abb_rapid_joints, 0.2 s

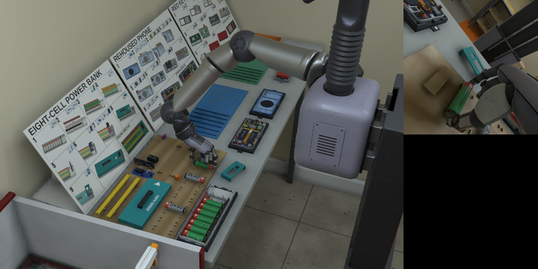R joints 99 13 34 72 -33 -76 -153, 431 -99 20, 0 0 -100, -100 -1 0, 40, tips 12 3 104, 13 75 105, 5 36 61, -8 34 54. Torso joints 828. Base. Camera -64 1010 1065, 33 -72 -61, -92 -40 -1
MoveAbsJ [98.6,12.8,34.2,71.6,-33.2,-76.1,-152.6], vmax, fine, tool0;
g_MoveTo 39.9;
Set_thumb [12.3,3.0,104.3];
Set_index [12.5,74.6,105.0];
Set_middle [5.1,36.4,60.7];
Set_ring [-8.2,33.9,53.9];
Set_torso [827.9];
Set_base [0.0,0.0,0.0];

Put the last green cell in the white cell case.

MoveAbsJ [98.6,12.9,34.2,71.5,-33.2,-76.0,-152.6], vmax, fine, tool0;
g_MoveTo 24.2;
Set_thumb [14.3,27.0,102.3];
Set_index [14.5,50.6,103.1];
Set_middle [5.1,36.4,57.7];
Set_ring [-8.2,33.9,52.0];
